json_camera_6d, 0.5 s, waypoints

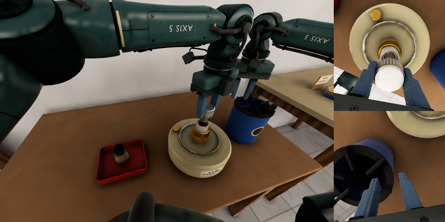R 268 -59 462, 4 78 62, -97 -13 22, 31. L 116 -1 369, -1 78 63, 84 -33 42, 41. Base. Head -9 39. Camera 439, 0 -78 -63
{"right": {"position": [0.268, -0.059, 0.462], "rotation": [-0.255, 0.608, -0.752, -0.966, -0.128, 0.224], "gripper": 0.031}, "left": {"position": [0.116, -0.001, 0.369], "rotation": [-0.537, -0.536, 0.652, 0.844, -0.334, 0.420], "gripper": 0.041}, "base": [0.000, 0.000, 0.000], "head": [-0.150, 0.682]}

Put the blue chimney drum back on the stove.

{"right": {"position": [0.270, -0.045, 0.476], "rotation": [-0.264, 0.610, -0.747, -0.964, -0.133, 0.232], "gripper": 0.031}, "left": {"position": [0.116, 0.007, 0.376], "rotation": [-0.536, -0.534, 0.654, 0.844, -0.336, 0.417], "gripper": 0.031}, "base": [0.000, 0.000, 0.000], "head": [-0.151, 0.681]}
